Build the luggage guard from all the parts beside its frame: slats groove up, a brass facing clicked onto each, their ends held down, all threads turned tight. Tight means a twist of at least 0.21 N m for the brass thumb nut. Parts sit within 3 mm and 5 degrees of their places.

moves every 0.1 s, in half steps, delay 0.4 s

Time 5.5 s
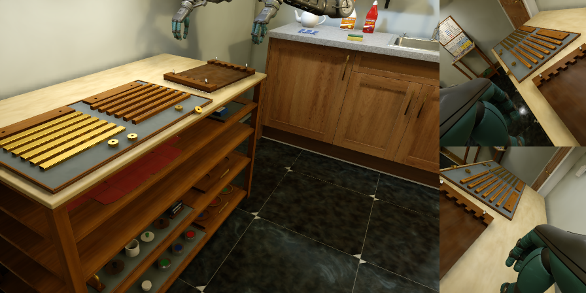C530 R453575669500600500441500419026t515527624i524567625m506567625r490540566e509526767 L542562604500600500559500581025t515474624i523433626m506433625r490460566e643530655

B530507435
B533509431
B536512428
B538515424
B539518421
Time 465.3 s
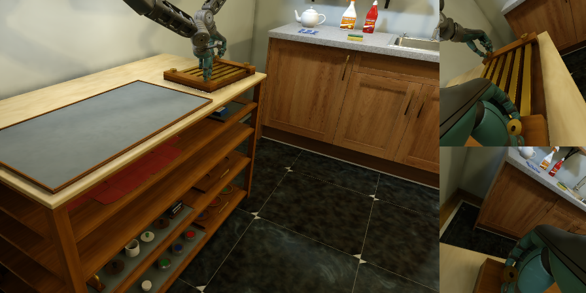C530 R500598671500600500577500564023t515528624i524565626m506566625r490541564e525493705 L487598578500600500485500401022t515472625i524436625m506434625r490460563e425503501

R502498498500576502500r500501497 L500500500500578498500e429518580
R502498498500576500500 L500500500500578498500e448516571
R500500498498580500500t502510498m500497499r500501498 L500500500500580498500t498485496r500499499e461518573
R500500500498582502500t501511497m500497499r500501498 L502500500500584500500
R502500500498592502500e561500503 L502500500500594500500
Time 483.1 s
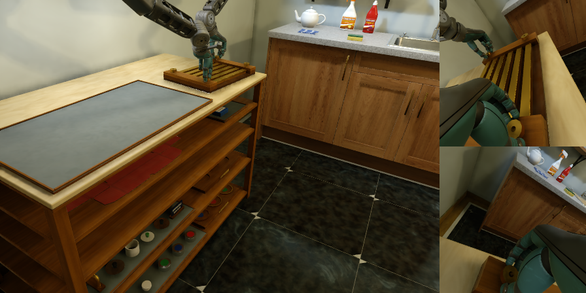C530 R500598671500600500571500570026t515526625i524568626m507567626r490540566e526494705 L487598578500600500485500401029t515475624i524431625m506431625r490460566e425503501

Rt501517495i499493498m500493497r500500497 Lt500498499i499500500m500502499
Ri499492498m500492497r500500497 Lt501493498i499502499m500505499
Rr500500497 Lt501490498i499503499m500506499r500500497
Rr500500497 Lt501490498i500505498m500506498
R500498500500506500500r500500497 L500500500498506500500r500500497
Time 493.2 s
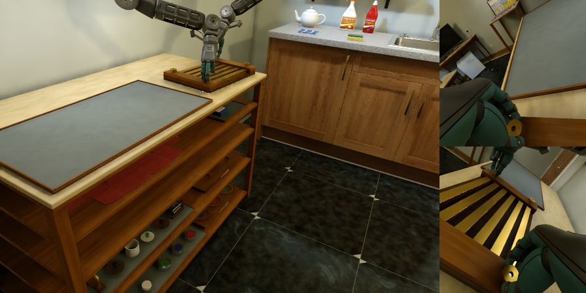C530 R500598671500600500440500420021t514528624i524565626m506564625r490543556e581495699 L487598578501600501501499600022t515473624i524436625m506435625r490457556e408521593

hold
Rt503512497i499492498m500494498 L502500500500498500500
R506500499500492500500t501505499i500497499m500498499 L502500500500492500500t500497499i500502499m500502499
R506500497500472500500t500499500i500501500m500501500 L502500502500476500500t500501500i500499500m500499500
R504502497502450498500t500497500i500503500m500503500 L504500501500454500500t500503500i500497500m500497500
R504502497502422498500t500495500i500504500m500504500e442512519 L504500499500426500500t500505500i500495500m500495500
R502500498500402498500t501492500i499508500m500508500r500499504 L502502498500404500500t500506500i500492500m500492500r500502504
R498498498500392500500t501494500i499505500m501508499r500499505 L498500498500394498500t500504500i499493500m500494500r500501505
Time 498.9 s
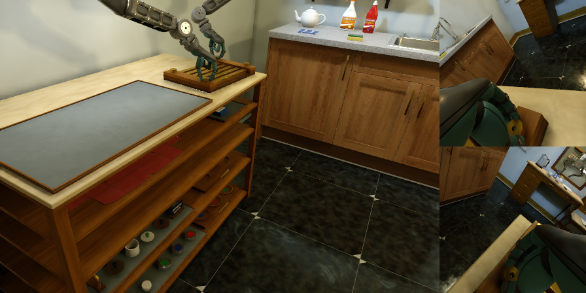C530 R500598671500600500590500456020t515529624i523563625m505564625r490543556e543501704 L487598578500600501402500479020t516473624i523436625m507437625r490458556e395510533

R500500498500606502500e585484487 L500500500500606500500t500471489r500499500
R500500498500596502500 L500500500500596500500
R500500500500588502500 L500500500500588502500
R500500500500584502500 L500502500500584502500
R500500500500570502500 L500502502500572502500
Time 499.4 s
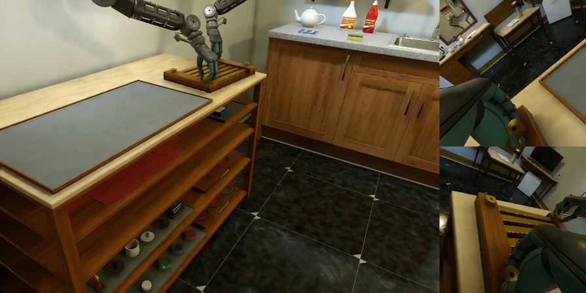C530 R500598671501600500517500401020t515529624i523563625m505564625r490543556e564500702 L488598578501600501426500567020t516472624i523436625m507438625r490458556e394518568

R498500502500540502500 L500500502500540500500
R498500502
hold
L498500502500500502500
Rt508530488m500485493
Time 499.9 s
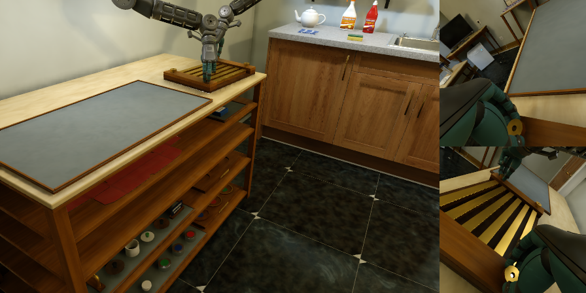C530 R500598670501600500443501418020t513529624i523562625m505565625r490543556e581496698 L488598578501600501494499600020t516472624i523436625m507438625r490457556e407521591

hold
R498500502500498500500t505519494i499491497m500490496 Lt499482494i499509497m499508496
R498500502500496500500t500503500i500498500m499498500 L498500502500498500500t500497500i500502500m500502500
R498500502500488500500t499498500i500502500m499502500 L498500502500488500500t500502500i500498500m500498500
R498500502500470500500t499497500i499504500m499504500 L500500502500470500500t500504500i500497500m501497500
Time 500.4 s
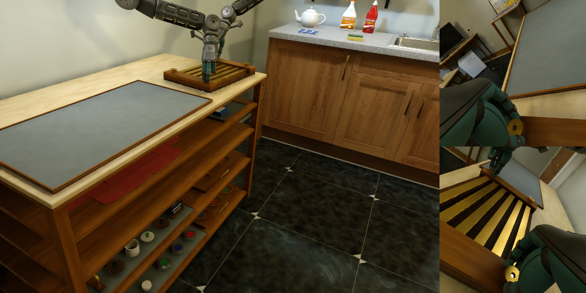C530 R500598670501600500438500421020t512529624i523562625m506565625r490543556e582495698 L488598578501600501499499600020t516472624i523436625m507438625r490457556e409521593

R498500502500444500500t500493500i500508500m500508500r500499502e458510517 L500502500500444500500t500507500i500493500m500491500r500501502
R498500498500412500500t502491500i500510500m501508500r500499505 L500502498500412500500t499506500i500491500m500490500r500501505
R497500496500388498500t502495500i500507500m501503500r500499505 L498500498500388500500i500495500m500493500r500501505
R497500496500378498500t502499500i500502500r500499506e398518522 L497498496500378498500t499501500r500501505
R500500500502396498500r500499505 L500498498500396498500r500501505
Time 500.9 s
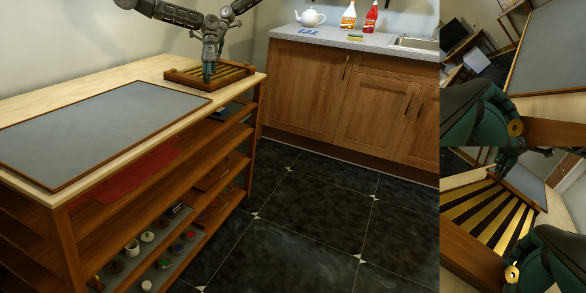C530 R500598670500600500447500415025t512526624i524565625m505568625r490543556e580496698 L488598578501600501489500599025t516475624i523433625m507435625r490457556e407521590

R502500502502440498500r500499504 L500498500500440498500t500499500m500501500r500501504
R504500499 Lr500501503
Rt501500500
Rr500500501
hold
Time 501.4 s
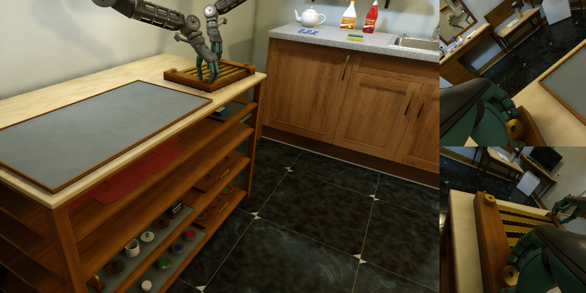C530 R499598671499600500533500406039t514520624i524573625m506574625r490541564e560500703 L487598578500600500415500553039t515480624i523426625m507426625r490459563e393517562

L502500498
L502500498
hold
L500500498
hold
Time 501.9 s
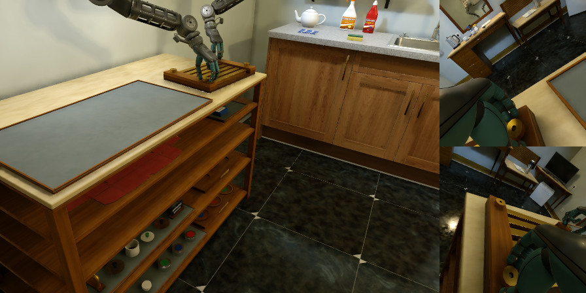C530 R500598671500600500541500409038t515520624i524573625m506573625r490540566e558500704 L487598578501600501411500546038t515480624i523426625m507427625r490460566e392516559

hold
Rt500504500i500496500m500497500 Lt500497500i500504500m500504500
Rt500505500i500495500m500495500 Lt500495500i500505500m500505500
Rt500505500i500495500m500495500 Li500505500m500505500
Rt500505500i500495500m500495500 Lt500496500i500505500m500505500
Rt500499500i500495500m500495500 Lt500501500i500505500m500505500
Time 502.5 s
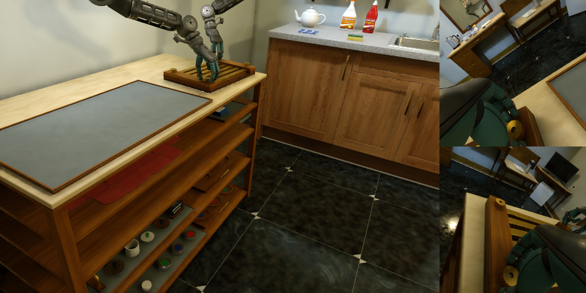C530 R500598671500600500541500409038t515520624i524573625m506573625r490540566e558500704 L488598578501600501411500546038t515480624i523427625m507427625r490460566e392516559

R502500498t500499500i500495500m500495500 Li500505500m500505500
Ri500494500m500495500 Li500505500m500506500
Ri500494500m500495500 Li500505500m499500500
Rt500505499i500498499m500499499 Li500506500
Rt501518496i499494497m500494497r500500498 Lt500490498i500504498m500506497
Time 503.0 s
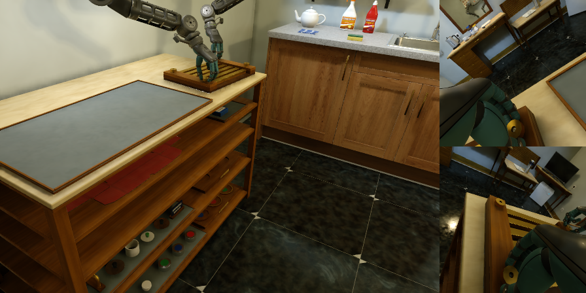C530 R500598671500600500541500409026t515524625i524565626m506565625r490540566e558500704 L488598578501600501411500546026t515476624i523435625m507435626r490460566e392516559

Rt503529491i498488495m499489495r500500497 Lt501480495i498508496m500511496r500500497
Rt503532488i497485494m499486493r500500497 Lt502477493i498511495m500512495
Rr500500497 L498498500500502500500t501479494r500500497
R500498500500524500500i497484494m500485493r500500497 L498498502500524500500m499512495r500500497
R500498500500552500500t503531489r500500497 L498498502500554502500t501477493i498512496m499514495r500500497
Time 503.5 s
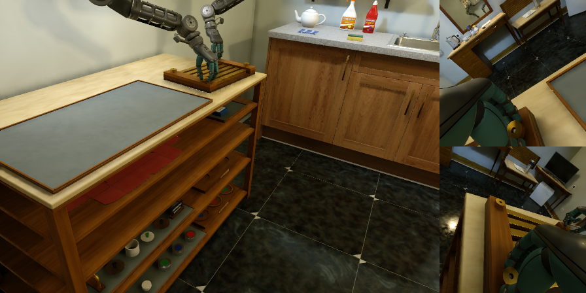C530 R500598670500600500541500409022t515525624i524562625m506562625r490540565e558500704 L488598578501600501411500546022t515476624i524439626m506437625r490460566e392516559

R500498500500570500500t504531489r500500497 L500498502500572502500t501474491i497514495m499515494r500500497
R498498502500576502500t504529490i497487496m499485494r500501497 L498500502500578500500t499471489i497516494m499515493r500499497
R496500503500578502500t507530489r500501497e561484488 L498500500500578500500
R496500503500578502500t508531488i497488495m498483492 L496500501500578500500t495471490m500513494r500499498
R494500503500576502500t510530489r500501498 L494500501500578502500i498518493m500511495r500499498
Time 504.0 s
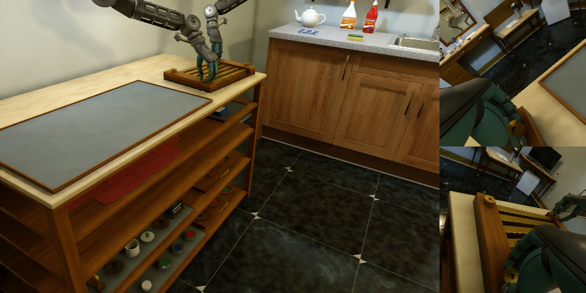C530 R501599670501600500519500402020t513526624i524559625m507563625r490540560e562500703 L488598578500600501424500565021t519474624i524439625m506439625r490460560e393517565

R494500503500574502500m499481491 L494500501500576502500
R495498505501552504500 L494500501500554502500t493472489m500510495r499499499
R493498507503524504500t513530489i498491496r500501500
R493500507502508502500t515530489m497479490 Lt489472489
L492500501500502500500
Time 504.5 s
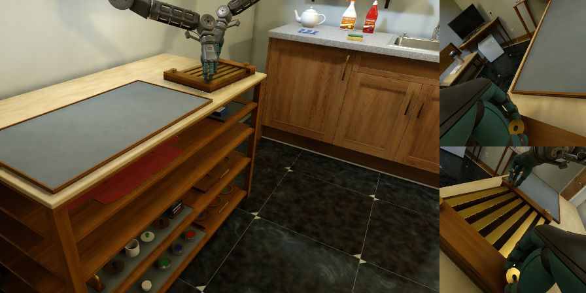C530 R501598670502600499453500412019t509527623i524557624m506565626r490542556e577497699 L489598578501600501483499598018t522473624i525438626m505442624r490458557e404521586

hold
Rt516530489 Lt488472489
Rt513525491i497491497m501482492 Lt490476491i496515494m501508496
R495498505t505511498i499496499m501492498 Lt495490497i498506498m501503498
Rt499499500i500500499m500501500 L494498501t500501500i500499500m500499500
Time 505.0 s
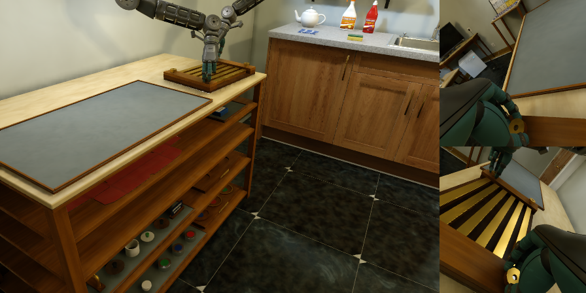C530 R501598670501600499439500421019t510528624i524557624m504565626r490543556e582495698 L489598577502600501499499600017t523473624i526438626m505443624r489457556e409521593

Rt499497500i500502500m500502500 Lt500503500i501498500m500498500
Rt500495500i500504500m500504500 Lt500504500i501496500m500496500
Rt503487500i500516500m501513499r500498504 Lt496513500i500486499m500482500r500501504
Rt504488501i500521500m502513499r500499505 Lt495513501i499485500m501476500r501502506
Rt504492500i498518500m502508499r500499505 Lt494507500i498490500m501483500r501502507
Rt502498500i499506500r500499505 Lt496501500m501495500r500501505
Rt501500500i499499500r500499505 Li499500500r500500504
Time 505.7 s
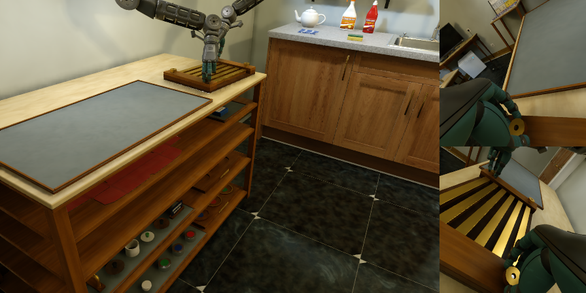C530 R501598670501600500438500422025t510525624i525562625m504568626r490543556e582495698 L489598577501600501500499600024t523476624i526434626m504439625r489457556e409521593

Lt499499500m501502500r500500502
R500486500t501500500 L500486500
R500470498 L500470500t499500500
R500446500 L500446502
R500426500 L500426500
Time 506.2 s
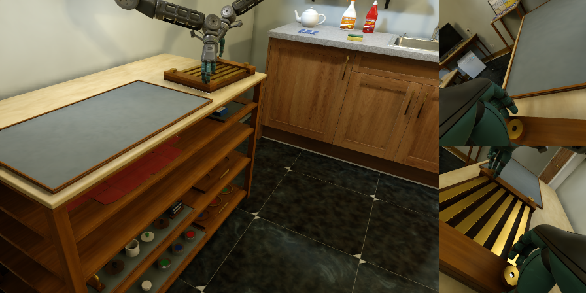C530 R500598670500600500438500421052t514514624i524581625m506580625r490541564e582495698 L488598578501600501500499600051t516486624i524420626m506419625r490460565e408521593

R502414500e524454510 L500416500
R502414500 L500416500
R500428500 L498428502
R500446500 L500446500
R500470498 L500470500
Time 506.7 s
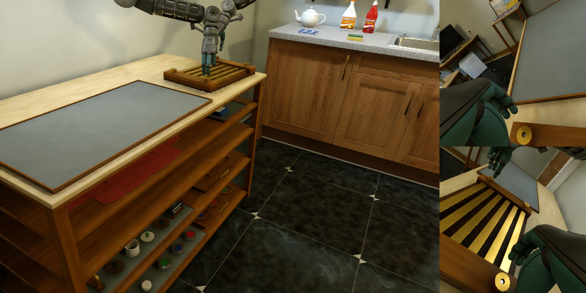C530 R500588670500600500438500421051t515514624i524580625m506580625r490541566e586490699 L488588578501600501500499600050t515486624i524420626m506420625r490460566e406519594

hold
hold
hold
hold
L500500500
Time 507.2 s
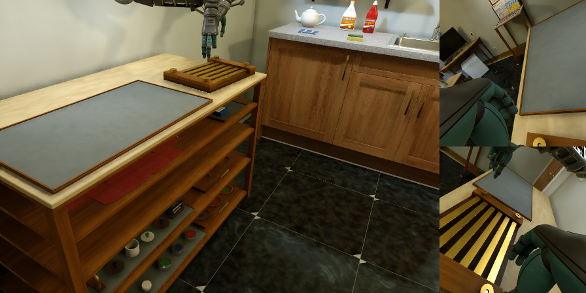C530 R500572670500600500438500421051t515514624i524580625m506580625r490541566e591482700 L488572578501600501500499600050t515486624i524420626m506420625r490460566e403516597

hold
R498500502
L498500502
hold
hold
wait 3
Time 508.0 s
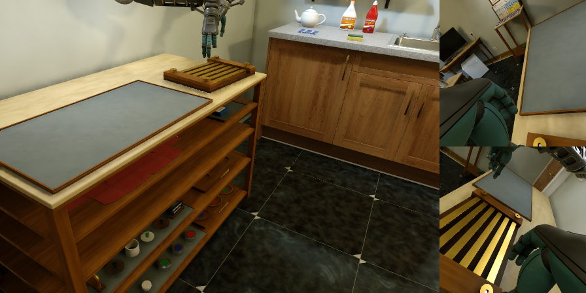C530 R500572671500600500438500421051t515514624i524580625m506580625r490541566e590482700 L488572578501600501500499600050t515486624i524420626m506420625r490460566e403516597

hold
hold
hold
hold
hold
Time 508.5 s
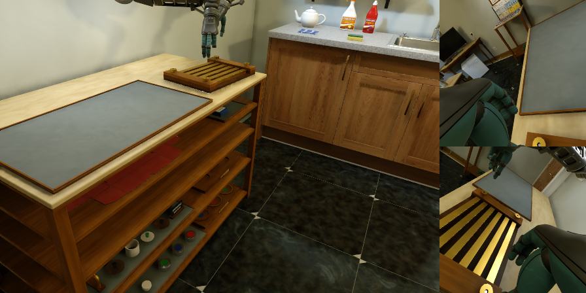C530 R500572671500600500438500421051t515514624i524580625m506580625r490541566e590482700 L488572578501600501500499600050t515486624i524420626m506420625r490460566e403516597

hold
hold
hold
hold
hold
